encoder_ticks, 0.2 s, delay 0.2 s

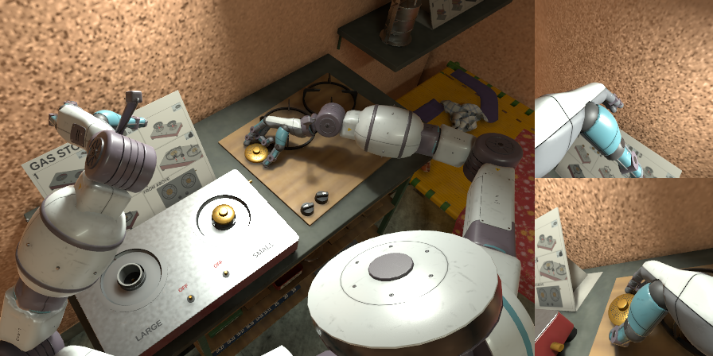R joints 114 55 -85 100 -79 29 -139, 812 -100 27, -14 75 -65, 98 18 0, 56, tips 22 6 153, 21 109 154, 8 55 93. L joints 113 52 -33 124 42 -106 109, 737 280 412, 70 -38 -61, -55 -83 -11, 119, tips 21 13 152, 30 -130 154, 6 -130 154. Torso joints 292. Camera 64 254 1013, 52 -27 -81, -44 -90 2
3342,2677,1078,3188,1150,2383,465,56,22,6,153,21,109,154,8,55,93,3328,2634,1678,3456,2525,837,3292,119,21,13,152,30,-130,154,6,-130,154,292

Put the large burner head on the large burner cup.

3345,2676,1075,3188,1142,2385,471,44,21,14,153,21,103,154,8,54,93,3328,2634,1678,3456,2525,837,3292,119,21,13,152,30,-130,154,6,-130,154,291
